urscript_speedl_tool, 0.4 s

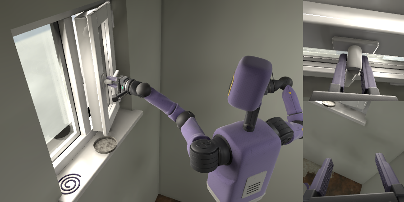R 459 607 1043, -95 30 12, 0 -36 93, 68. L -191 518 985, -87 0 48, 0 -100 0, 21. Camera 2233, 0 54 84, 100 1 0

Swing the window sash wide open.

speedl(in_tool([0.002, -0.002, 0.001, 0.00, 0.00, 0.00]), a=5) # right
rq_move(0) # right
speedl(in_tool([-0.098, -0.001, -0.116, 0.00, 0.05, -0.02]), a=5) # left
rq_move(255) # left
